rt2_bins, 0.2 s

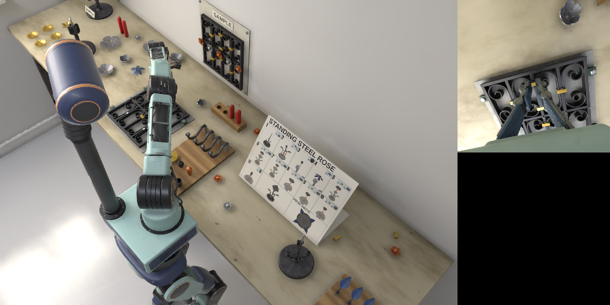R 441 539 45, 0 0 -100, -2 -100 0, 12. Base. Camera -289 -684 1468, 41 45 -80, 73 -68 0

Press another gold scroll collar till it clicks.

0 127 120 161 130 127 130 193 128 128 128
